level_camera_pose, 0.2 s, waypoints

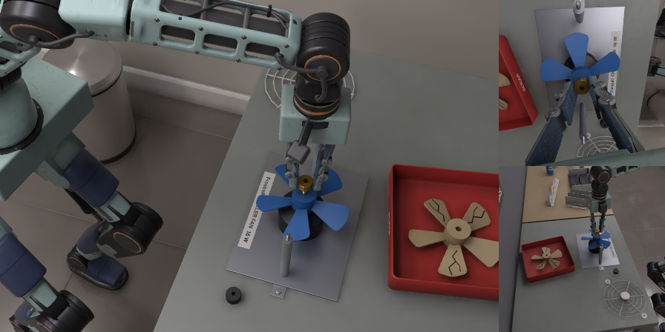R 94 881 604, 0 100 0, -100 0 7, 24. Base. Camera 1018, 0 82 58, 100 0 0
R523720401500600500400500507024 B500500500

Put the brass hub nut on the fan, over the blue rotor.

R523720401500600500400500497015
